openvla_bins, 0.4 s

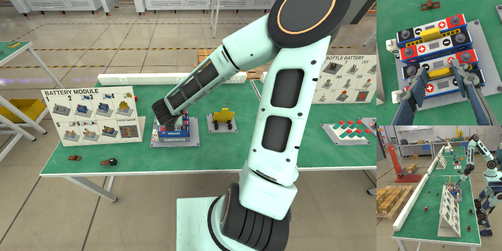R -74 -12 720, -1 11 99, 100 -2 2, 45. Base. Camera 1488, 0 -62 -78

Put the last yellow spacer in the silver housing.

129 115 112 128 128 128 83 128 128 128
